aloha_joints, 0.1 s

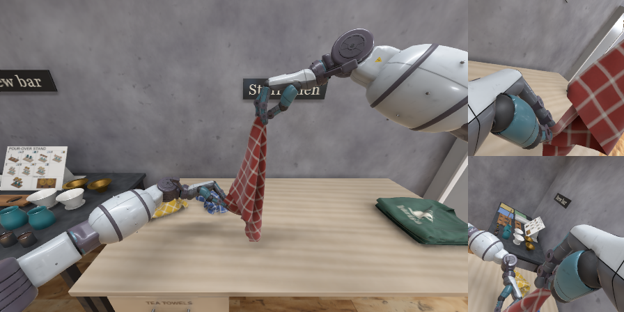R joints 120 50 -67 97 -62 63 161, 703 -100 1395, 12 34 -93, 33 87 36, 0, tips 20 66 147, 33 56 150, 5 70 155. L joints 79 42 -60 83 132 -50 -1, 759 43 1027, -45 -80 -40, -85 52 -7, 0, tips 18 -51 153, 30 -62 155, 3 -61 154. Torso joints 482. Base. Head 0 23. Camera 207 0 1481, 92 0 -39, 0 -100 0
[1.371, 0.726, -1.051, 1.443, 2.296, -0.868, -0.015, 0.00, 0.018, -0.051, 0.153, 0.030, -0.062, 0.155, 0.003, -0.061, 0.154, 2.102, 0.879, -1.163, 1.698, -1.080, 1.093, 2.810, 0.00, 0.020, 0.066, 0.147, 0.033, 0.056, 0.150, 0.005, 0.070, 0.155, 0.482, 0.000, 0.000, 0.000, 0.000, 0.401]

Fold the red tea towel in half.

[1.400, 0.817, -1.080, 1.552, 2.222, -0.799, -0.005, 0.00, 0.026, -0.091, 0.133, 0.028, -0.035, 0.141, 0.007, -0.049, 0.148, 2.075, 0.932, -1.154, 1.730, -1.067, 1.089, 2.790, 0.00, 0.026, 0.086, 0.135, 0.029, 0.046, 0.144, 0.007, 0.056, 0.148, 0.482, 0.000, 0.000, 0.000, 0.000, 0.402]
